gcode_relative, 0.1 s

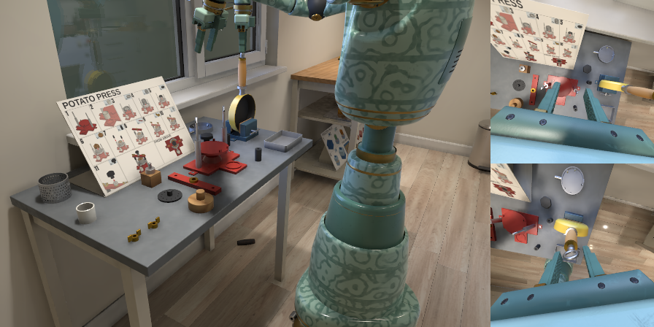R 550 -32 1114, 0 0 -100, 44 -90 0, 40. L 535 221 1146, 34 -1 -94, -5 -100 0, 46. Base. Camera -235 1191 1312, 48 -77 -42, -84 -54 1

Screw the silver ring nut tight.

T1 G91 G1 X-0.4 Y0.1 Z0.4 A0.0 B0.0 C11.5 S40.3
